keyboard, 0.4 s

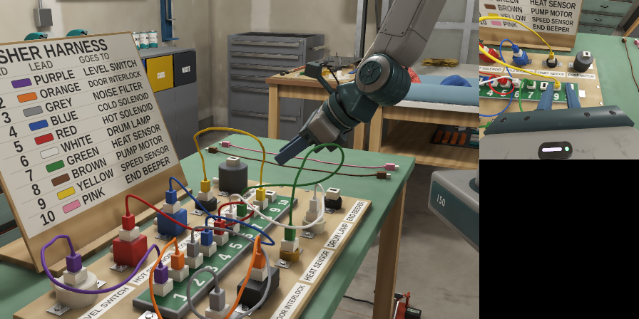R 85 278 910, -66 67 34, 34 -13 93, 24. Base. Camera 417, 0 30 95, 100 0 0

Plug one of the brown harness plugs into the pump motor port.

> a13 r22 w13 i11 q11 l5
